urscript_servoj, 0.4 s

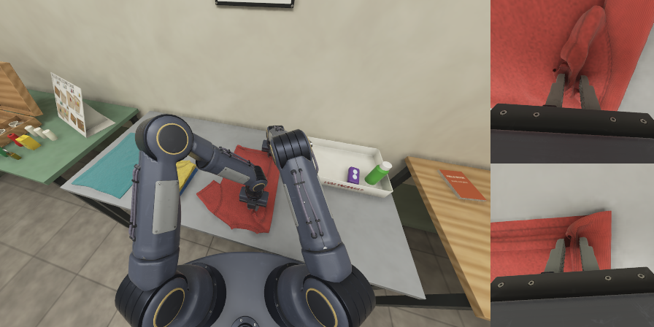R joints -24 70 -40 61 15 42 14, 682 -150 24, 28 -8 -96, -24 -97 0, 22. L joints -24 53 15 107 -44 43 59, 368 -35 25, -1 0 -100, -25 -97 0, 22. Torso joints 499. Base. Head 0 50. Camera 51 0 709, 64 0 -77, 0 -100 0
servoj([-0.4230, 1.2293, -0.6899, 1.0621, 0.2615, 0.7313, 0.2434]) # right
rq_move(205) # right
servoj([-0.4176, 0.9239, 0.2634, 1.8703, -0.7745, 0.7428, 1.0245]) # left
rq_move(205) # left
set_torso([0.499])
set_base([0.000, 0.000, 0.0000])
set_head([0.0011, 0.8722])

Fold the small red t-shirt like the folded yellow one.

servoj([-0.4304, 1.2356, -0.6919, 1.0492, 0.2605, 0.7419, 0.2555]) # right
servoj([-0.4071, 0.9129, 0.2624, 1.8803, -0.7752, 0.7409, 1.0158]) # left
set_head([0.0024, 0.8696])
